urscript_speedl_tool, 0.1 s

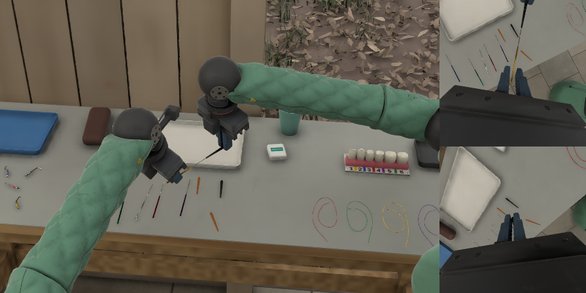R 15 899 1235, 6 96 26, 71 14 -69, 6. L -94 900 1120, 27 85 45, 71 13 -69, 13. Camera 1069, 0 59 80, 100 0 0

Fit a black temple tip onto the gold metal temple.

speedl(in_tool([0.009, 0.003, 0.002, 0.00, 0.00, 0.00]), a=5) # right
rq_move(254) # right
speedl(in_tool([0.007, 0.003, 0.009, 0.07, 0.01, 0.04]), a=5) # left
rq_move(255) # left
